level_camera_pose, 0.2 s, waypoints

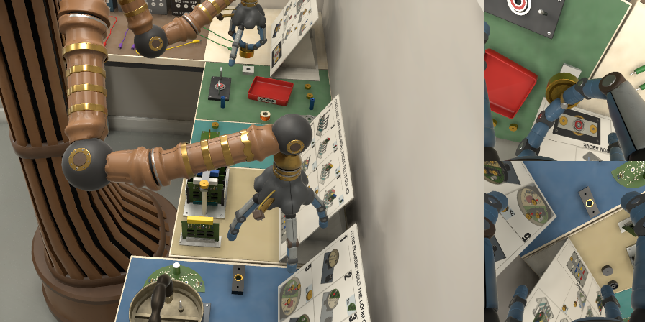R 130 961 831, 0 100 0, -21 0 98, 195, tips 0 -110 179, 109 0 179, 0 109 179, -109 0 179. L 67 1056 1799, 1 100 1, -90 0 44, 4, tips 0 11 162, 128 0 171, 0 -12 163, -127 0 171. Base. Camera 1973, 3 67 74, 100 -5 0
R532740458500600500479500598195t500500500i500500500m500500500r500500500 L517764700501600501410500544004t500500500i500500500m500500500r500500500 B500500500

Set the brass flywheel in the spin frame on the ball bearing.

L512763694500600500410500544000t500488490i491500505m500519484r508500504
